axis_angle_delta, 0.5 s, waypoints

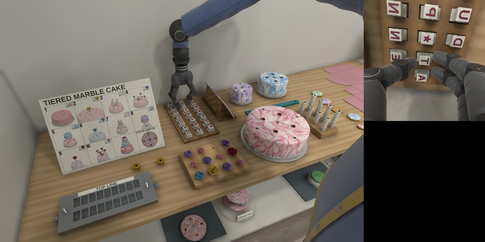R 802 -509 906, -1 0 -100, 53 85 0, 27, tips 0 -26 177, 15 24 178, -15 24 178. Camera 244 271 1563, 46 -62 -64, -82 -57 -3

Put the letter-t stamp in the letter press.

position: 0.0 0.2 -1.6; rotation: -0.11 -0.34 0.93 0.6; gripper: 2.7; thumb: 0.0 0.0 0.0; index: 0.0 0.0 0.1; middle: 0.0 0.0 0.1
